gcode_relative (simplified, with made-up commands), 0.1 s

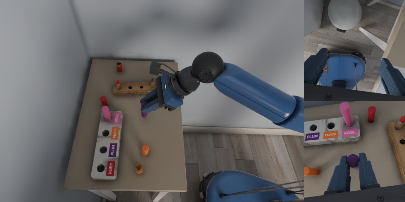R 534 -436 93, 65 -6 -76, -10 -100 0, 20. L 520 -65 129, 7 -8 -99, -10 -99 7, 94. Camera 592 -148 612, -13 -50 -86, -98 18 5

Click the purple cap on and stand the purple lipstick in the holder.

T1 G91 G1 X13.4 Y9.9 Z8.9 A0.0 B0.1 C1.5 S0.0
T2 G91 G1 X-0.5 Y0.5 Z0.1
